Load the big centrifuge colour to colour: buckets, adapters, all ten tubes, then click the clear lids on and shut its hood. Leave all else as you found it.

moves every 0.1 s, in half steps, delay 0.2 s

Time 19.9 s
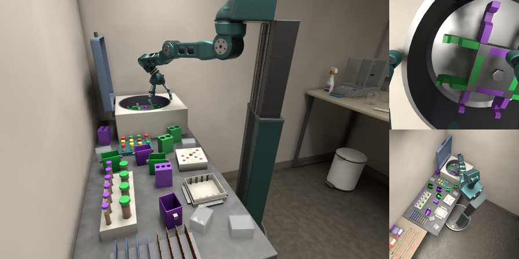C525 R438600586500600500400500500148t500416653i573542653m427542653e467522544

hold
R498492501
R497480503
R495464504
R494450507
R485452517502498506500
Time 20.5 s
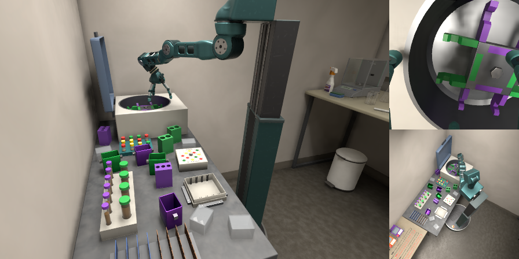C525 R437596586500600500400500500148t500416653i573542653m427542653e467520544

R471466531505494517500
R454484535507498529500e510532509
R440498532508508538500e514552503
R430510519509520544500e515574500
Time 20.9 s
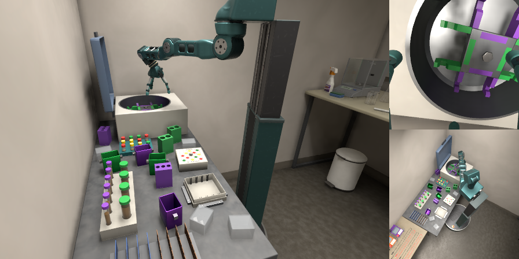C525 R431589592489599503401489498148t500416653i573542653m427542653e468521545

R423514507506528549500
R423510490499538546500
R426502476490548540500
R431494463481554533500
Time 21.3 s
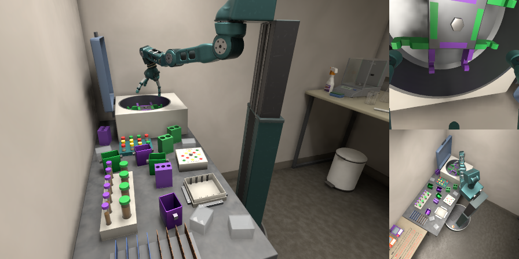C525 R417591594463592510408462511148t500416653i573542653m427542653e470532545

R442496456474556525500
R451494453467556520500
R459492450463554515500
R464490447459552512500
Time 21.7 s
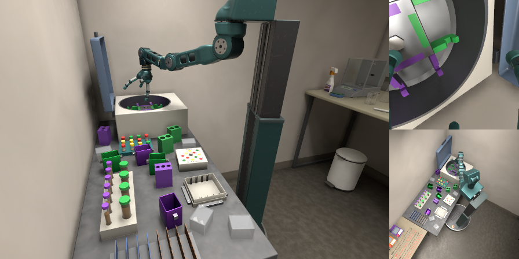C525 R403590586449585515430449550148t500416653i573542653m427542653e470537543

R470484445455550507500
R475474448452548504500
R479464448451546502500
R485456450448544499500
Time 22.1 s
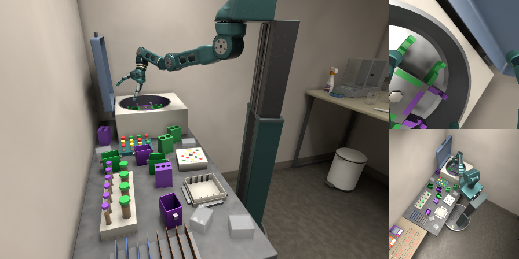C525 R396587575448585510459466584148t500416653i573542653m427542653e469537541

R488448449444540499500
R495436448444536500500
R502432445447532502500
R517426440452526504500
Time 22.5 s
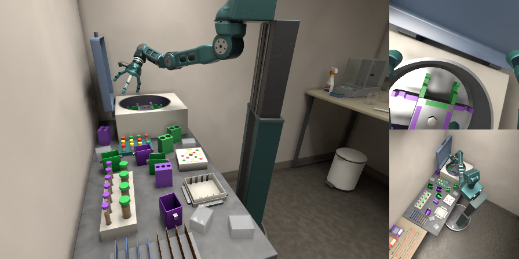C525 R393577564450586493488501599148t500416653i573542653m427542653e469536542

R536418432457520506500
R552416426464512506500
R562412424472504507500
R571412425479496506500
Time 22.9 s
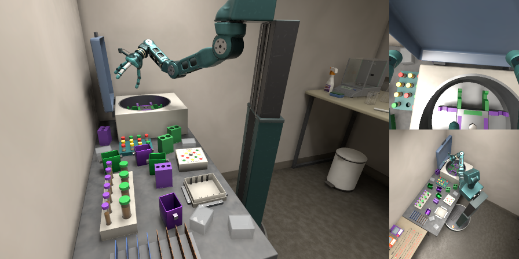C525 R398561551445580475505533594148t500416653i573542653m427542653e473547541

R575414428485488506500
R579416432490484506500
R583416437494480507500
R586416440498478505500
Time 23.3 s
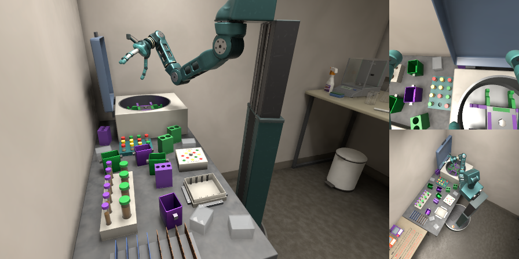C525 R412542535443573463500545589148t500416653i573542653m427542653e478555540

R589414441502474506500
R591412447507468508500
R590412451512464508500
R591414453516462509500
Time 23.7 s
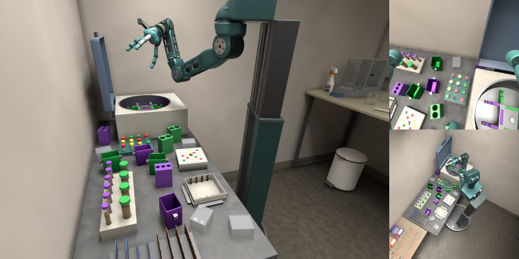C525 R431525523446571454484545588148t500416653i573542653m427542653e479552543

R594414454517462510500
R592418455516466513500
R586426455511472513500
R574438460507478512500
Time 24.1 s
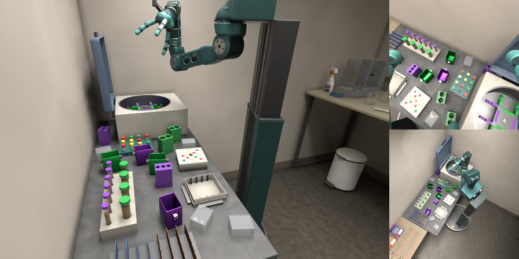C525 R450507513454573449458533585148t500416653i573542653m427542653e477538549

R562448467504482511500
R545460473503488507500
R531474481501492504500
R517486489499494503500
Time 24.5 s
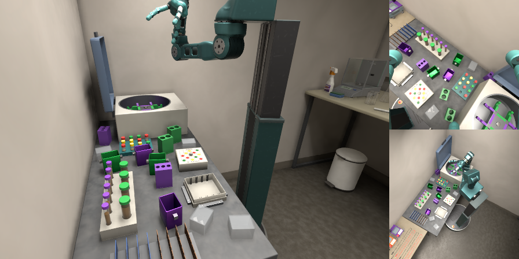C525 R465495506455572447444524579148t500416653i573542653m427542653e478525554

hold
hold
R498498501500500500500
hold
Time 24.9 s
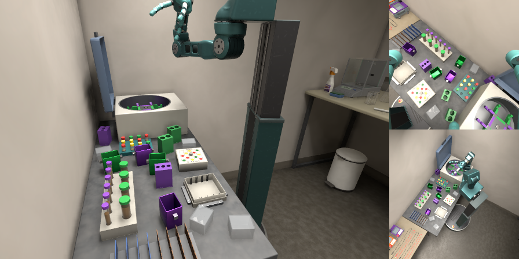C525 R469493504456571445441523577148t500416653i573542653m427542653e479521555

R499500498
R497500493
R491500482
R479500469
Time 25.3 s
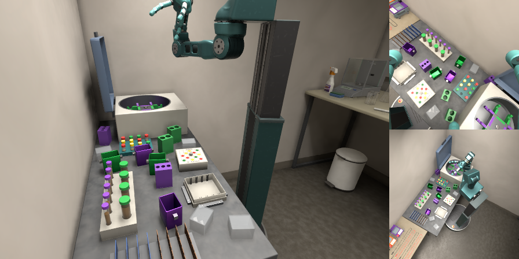C525 R468493504456571445441523578148t500416653i573542653m427542653e479521555

R469500454
R461500438
R453500424
R453500424501502502500
